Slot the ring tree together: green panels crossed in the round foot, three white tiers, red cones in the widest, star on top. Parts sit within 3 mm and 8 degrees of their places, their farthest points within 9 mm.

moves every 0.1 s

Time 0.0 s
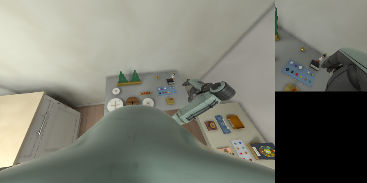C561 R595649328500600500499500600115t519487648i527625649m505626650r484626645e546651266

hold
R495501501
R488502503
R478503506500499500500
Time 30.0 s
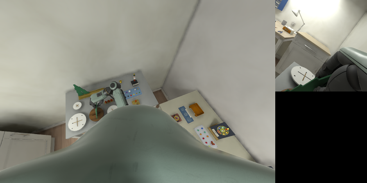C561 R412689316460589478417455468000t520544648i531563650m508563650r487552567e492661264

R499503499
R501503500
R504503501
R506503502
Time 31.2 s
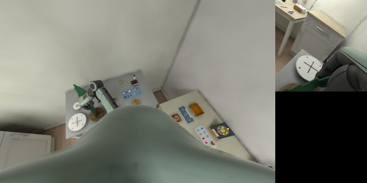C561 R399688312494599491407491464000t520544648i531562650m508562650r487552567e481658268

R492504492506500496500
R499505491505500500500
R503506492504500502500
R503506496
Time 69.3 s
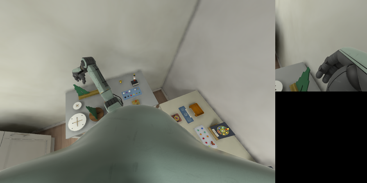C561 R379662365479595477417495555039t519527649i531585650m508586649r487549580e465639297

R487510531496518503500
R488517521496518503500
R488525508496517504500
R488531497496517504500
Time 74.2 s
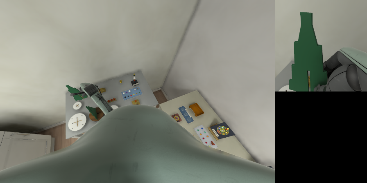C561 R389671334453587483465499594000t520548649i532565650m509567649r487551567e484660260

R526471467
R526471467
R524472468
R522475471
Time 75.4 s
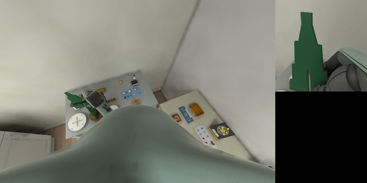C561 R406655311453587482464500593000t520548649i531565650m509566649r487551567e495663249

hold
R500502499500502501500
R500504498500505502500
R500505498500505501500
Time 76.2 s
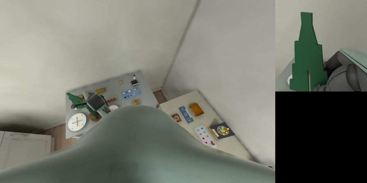C561 R406659311451585484470500595000t520548649i530565650m509566649r487551567e498664245

hold
hold
R500505500
R500511500501499501500
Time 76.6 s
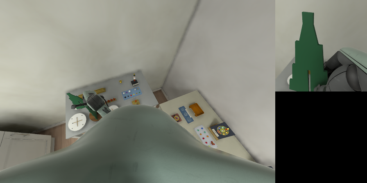C561 R406659311451586484470500595000t520548649i530565650m509566649r487551567e498664245

R501520499
R501528500
R501537500t503529487i497486494
R499548499
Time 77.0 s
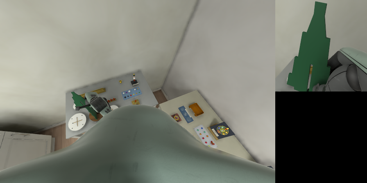C561 R406667312448584485469497595000t524549648i530566650m509567649r487551567e502664242

R497548498
R498538499
R500536499
R499529499
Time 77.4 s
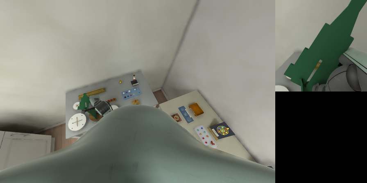C561 R406680311447584485469497595000t525549648i530567650m509567649r487551567e507664236

R498522500
R498515500
R500511500
R501510500
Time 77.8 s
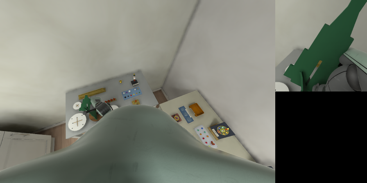C561 R406685311448584485469498595000t524549648i530566650m509567649r487551567e508664236

R501509499
R500509499
R500510499
R500512500
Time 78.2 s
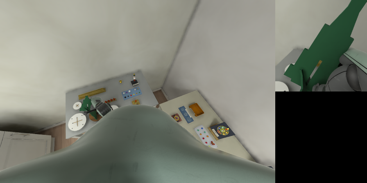C561 R406686311448584485469498595000t524549648i530567650m509567649r487551567e509664235

hold
hold
hold
R500506499501500494500
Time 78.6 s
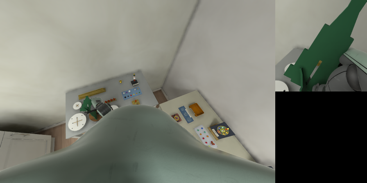C561 R406687311448584485469498595000t524549648i530566650m509567649r487551567e509664235

R499507499503501489500
R498508499505501486500
R497507498506501484500
R497506498506501484500
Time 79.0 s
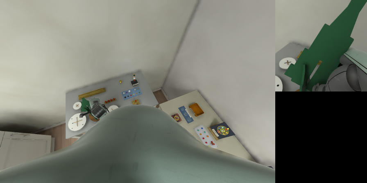C561 R406689311463592492470496595000t524549648i530567650m509567649r487551567e506664238

R497506499506501484500
R498506499505501486500
R498505499504501490500
R499506500502500494500
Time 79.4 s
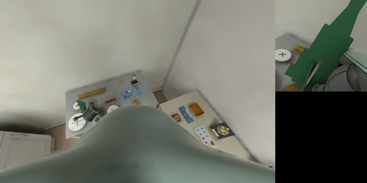C561 R406690310480598500470494595000t524549648i530567650m509567649r487551567e501664242

R500507502
R501507502500500498500
R501507501
R501506500
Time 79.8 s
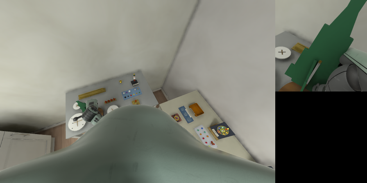C561 R406692311482598500469495595000t524549648i530566650m509567649r487551567e501664242

R501506499
R501507500
R501509501
hold
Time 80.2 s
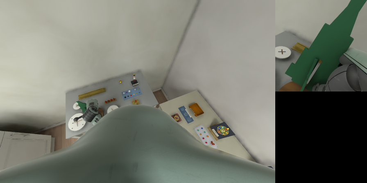C561 R406693311481598500469494595000t524549648i530566650m509566649r487551567e501664242

R500509501
hold
hold
R500505500500499498500
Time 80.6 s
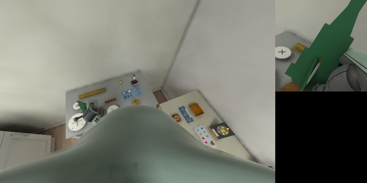C561 R406693311481598500469494595000t524549648i530566650m509566649r487551567e501664242

R500501501500498498500
R499498502500497499500
R499496501501497500500
R500497501501498500500
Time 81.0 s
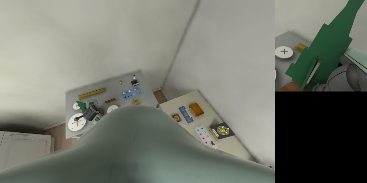C561 R406692310482598499465494594000t524549648i530567650m509566649r487551567e502664241

R501500502
R500502501
R500503500
R501503499
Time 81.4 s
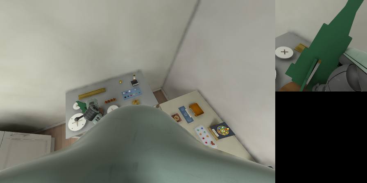C561 R406692311481598499464494593000t524549648i530567650m509566649r487551567e501664242

R501504499
R501507500
R501509500
R501509500
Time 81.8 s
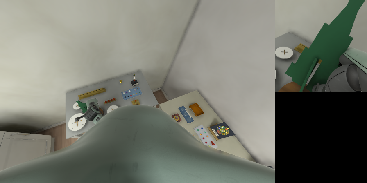C561 R406692311481598500464493593000t524549648i530567650m509566649r487551567e502664241

hold
hold
R500505500
R500501500500499499500
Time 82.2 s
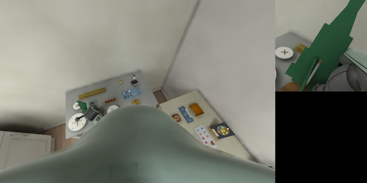C561 R406692311480598499464494593000t524549648i530567650m509566649r487551567e502664241

R500498500
R500496499501499500500
R500497500
R501500501
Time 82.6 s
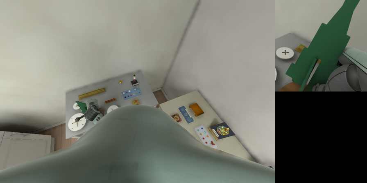C561 R406692311481598500463493593000t524549648i530567650m509566649r487551567e503664241

R501502501
R500503500
R500503499
R501504498
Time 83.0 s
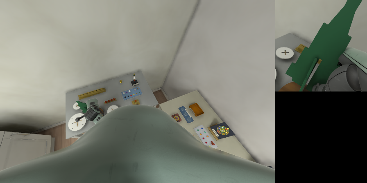C561 R406692311480598500463492593000t524549648i530567650m509566649r487551567e503664241

R501507499
R501509500t500528487i498484493m498489495
R501509500
R500509500
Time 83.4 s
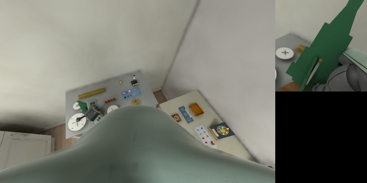C561 R406693311479598500463492593000t524549648i531567650m507566649r487551567e503664241

hold
hold
R500505499500500499500
R500503499500500500500
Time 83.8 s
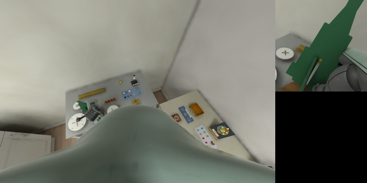C561 R406692311479598500463492593000t524549648i531567650m507566649r487551567e503664241

R499500500
R500498500
R500497500
hold
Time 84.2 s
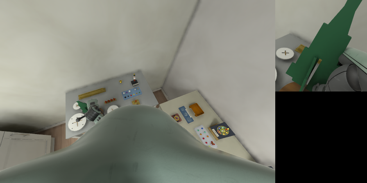C561 R407692311479598500463492593000t524549648i531567650m507566649r487551567e504664240

hold
hold
R500500500
R500501499
R499501499500500498500
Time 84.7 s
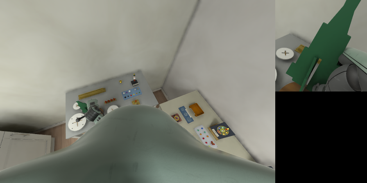C561 R406692311480598500463492593000t524549648i531567650m507566649r487551567e503664240

R498501499501499497500
R498500499501499497500
R498500499501499496500
R497500499502499495500i497483493m500490495
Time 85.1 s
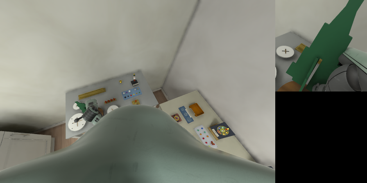C561 R406692310484599501461492592000t524549648i531567650m507566649r487551567e501664242

R497500499502499496500
hold
R498501499500500499500
hold
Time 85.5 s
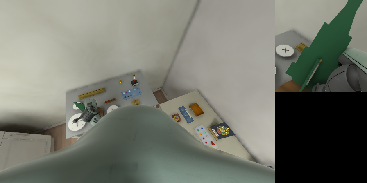C561 R405692310488599503461492592000t525549648i531567650m508566649r487551567e500664242

hold
R498501498501500498500
R497501498501500497500
hold
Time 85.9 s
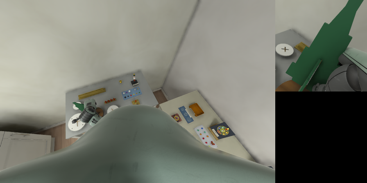C561 R405691310490599504461492592000t525549648i531567650m508566649r487551567e499664243

R497503498500500500500
R497504498499500502500
R498504498499499503500i496482492
R498504499499499502500
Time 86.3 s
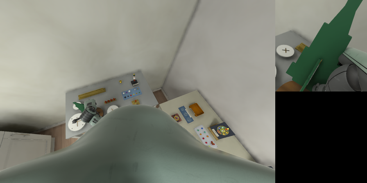C561 R404692310487599503461492592000t525549648i531567650m508566649r487551567e499664243

R497504499499500502500
hold
hold
hold
